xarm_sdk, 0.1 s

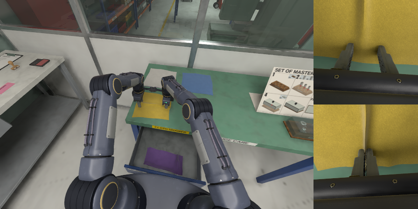R 639 49 863, 1 0 -100, 100 -1 1, 2. L 636 236 865, 0 0 -100, -100 0 0, 44. Base. Head 10 50. Camera 50 15 1586, 63 11 -77, 17 -98 0
right.set_servo_cartesian([639.3, 49.0, 863.4, 179.6, 0.2, 89.6])
right.set_gripper_position(18)
left.set_servo_cartesian([636.1, 236.3, 864.7, -179.8, 0.0, -90.1])
left.set_gripper_position(343)
base.move(0.0, 0.0, 0.0)
head.move(10.0, 50.0)

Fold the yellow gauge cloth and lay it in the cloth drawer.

right.set_servo_cartesian([637.9, 48.4, 857.5, 179.9, 0.2, 89.7])
right.set_gripper_position(25)
left.set_servo_cartesian([636.2, 236.5, 858.6, -179.8, 0.0, -90.1])
base.move(0.0, -0.1, 0.0)
